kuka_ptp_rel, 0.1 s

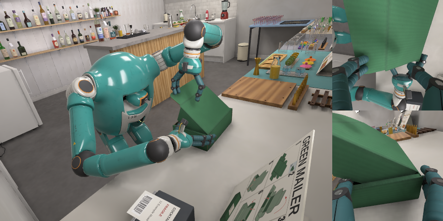R joints 69 41 -22 90 114 -69 38, 528 2 869, -13 95 -27, 99 10 -14, 126, tips 0 -75 145, 12 74 147, -12 74 147. L joints 135 52 -71 92 -61 98 83, 466 30 1007, -12 -12 -99, 98 14 -13, 79, tips 0 49 146, 12 -46 146, -12 -48 147. Torso joints 343. Base. Camera 952 -505 1326, -67 58 -47, 69 72 -11

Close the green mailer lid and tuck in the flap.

L: PTP_REL {A1 -0.08, A2 0.06, A3 -0.01, A4 0.26, A5 -0.03, A6 -0.13, A7 0.14}
L: GRIP(81.4)
L: SET_index({index_x 0.0, index_y -1.0, index_z 0.1})
